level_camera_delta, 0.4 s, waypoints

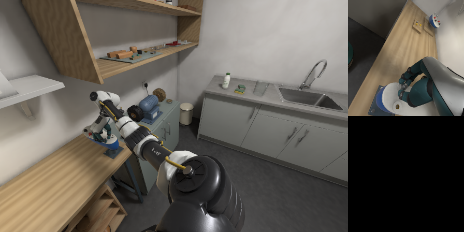R -377 510 469, 0 100 0, -57 0 -82, 12, tips 15 30 124, 25 56 127, 6 59 126, -10 40 66, -21 39 59. Base. Camera 1535, 0 60 80, 100 -1 0

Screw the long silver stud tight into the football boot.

R502500500500571500488t502516496i497493495m499493496r500500497l501500497 B500500500
